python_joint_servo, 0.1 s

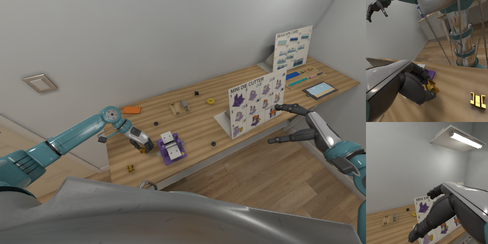R joints -20 24 24 144 56 -55 29, 368 -245 1210, 41 65 -64, 91 -22 35, 96, tips 15 -12 123, 21 106 124, 4 106 125. L joints 18 47 -36 95 86 -74 -69, 319 238 958, -14 0 -99, 2 100 0, 21, tips 15 -29 124, 24 -64 125, 7 -65 125. Torso joints 506. Base. Camera 92 11 1552, 57 9 -82, 15 -99 0
right.servo_j([-0.345, 0.418, 0.418, 2.509, 0.979, -0.968, 0.513])
right.gripper.move(0.096)
right.move_thumb(0.015, -0.012, 0.123)
right.move_index(0.021, 0.106, 0.124)
right.move_middle(0.004, 0.106, 0.125)
left.servo_j([0.311, 0.826, -0.636, 1.659, 1.493, -1.294, -1.196])
left.gripper.move(0.021)
left.move_thumb(0.015, -0.029, 0.124)
left.move_index(0.024, -0.064, 0.125)
left.move_middle(0.007, -0.065, 0.125)
torso.move(0.506)
base.move(0.000, 0.000, 0.000)

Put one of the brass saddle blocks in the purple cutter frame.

right.servo_j([-0.346, 0.418, 0.419, 2.509, 0.980, -0.968, 0.513])
left.servo_j([0.417, 0.804, -0.654, 1.615, 1.565, -1.457, -1.094])
left.gripper.move(0.006)
left.move_thumb(0.018, -0.057, 0.112)
left.move_index(0.022, -0.049, 0.120)
left.move_middle(0.005, -0.052, 0.119)
